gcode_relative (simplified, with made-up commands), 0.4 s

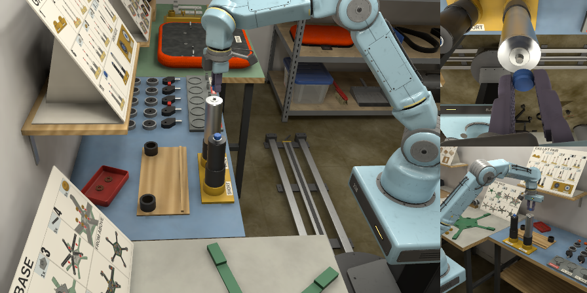R 615 -169 288, 0 0 -100, 21 -98 0, 19. Camera 740 858 848, -11 -80 -59, -99 10 6

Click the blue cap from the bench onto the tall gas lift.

G91 G1 X1.6 Y2.2 Z-2.4 A-0.2 B0.1 C-0.4 S0.0
